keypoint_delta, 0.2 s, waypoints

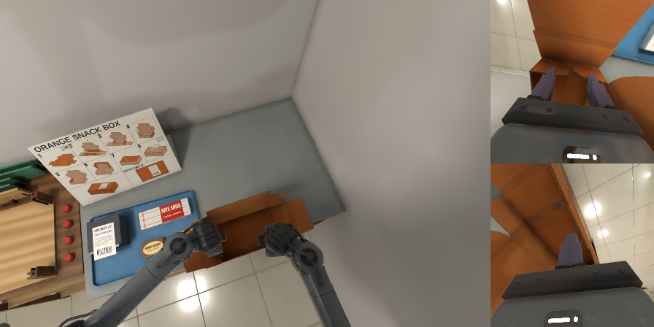R 80 872 63, -8 100 5, 6 6 -100, 0. L -109 899 61, 0 100 0, -32 0 95, 60. Base. Head 12 68. Camera 977, 0 93 38, 100 0 0

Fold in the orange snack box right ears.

R520502501488495526477498518 L500509499500500503502499494 B500500500 E499500
